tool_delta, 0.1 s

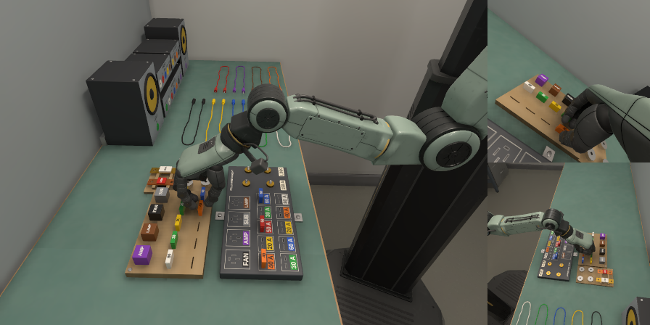R -88 472 440, -5 100 0, -100 -5 1, 15, tips 19 39 149, 30 73 150, 8 73 149, -13 48 80. Base. Camera 525, 1 63 77, 100 -2 0

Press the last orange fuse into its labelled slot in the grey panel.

R501500512500500500501t500499499i500500500m500500500r500500500 B500500500
